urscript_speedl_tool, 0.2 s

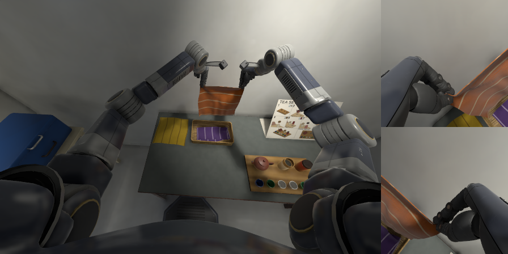R 274 437 558, 0 100 0, -13 0 99, 0, tips 14 40 125, 25 45 124, 8 48 126, -10 43 56, -22 42 51. L 65 438 572, 0 100 0, -26 0 -97, 0, tips 15 -41 125, 23 -50 125, 6 -48 126, -10 -43 56, -22 -42 51. Base. Head 3 56. Camera 871, 0 83 56, 100 0 0

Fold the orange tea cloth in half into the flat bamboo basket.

speedl(in_tool([-0.022, 0.005, 0.016, 0.00, 0.00, 0.00]), a=5) # right
rq_move(255) # right
set_thumb([0.000, 0.000, 0.000]) # right
set_index([0.000, 0.000, 0.000]) # right
set_middle([0.000, 0.000, 0.000]) # right
set_ring([0.000, 0.000, 0.000]) # right
set_little([0.000, 0.000, 0.000]) # right
speedl(in_tool([0.001, -0.007, 0.017, 0.00, 0.00, 0.00]), a=5) # left
rq_move(254) # left
set_thumb([0.000, 0.000, 0.000]) # left
set_index([0.000, 0.000, 0.000]) # left
set_middle([0.000, 0.000, 0.000]) # left
set_ring([0.000, 0.000, 0.000]) # left
set_little([0.000, 0.000, 0.000]) # left
set_base([0.000, 0.000, 0.00])
set_head([0.00, 0.00])
